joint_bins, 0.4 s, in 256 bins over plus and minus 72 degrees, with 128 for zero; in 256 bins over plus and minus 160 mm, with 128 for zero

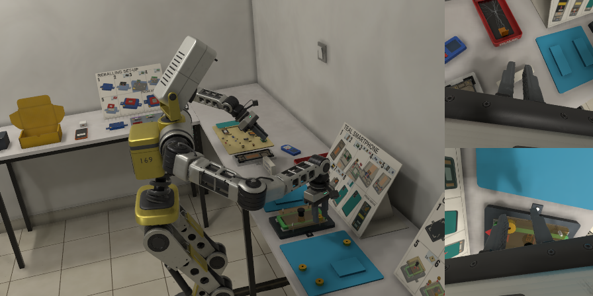R joints 73 44 -77 79 -102 89 91, 521 -271 854, 1 0 -100, -84 -54 -1, 36. L joints 17 91 -26 132 -111 39 22, 425 277 949, 63 -33 -70, -47 -88 0, 14. Torso joints 379. Base. Camera 120 -1703 1835, 5 91 -42, 99 -10 -10

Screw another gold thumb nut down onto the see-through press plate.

134 126 127 106 131 129 61 84 128 128 128 128 128 128 128 33 128 128 128 128
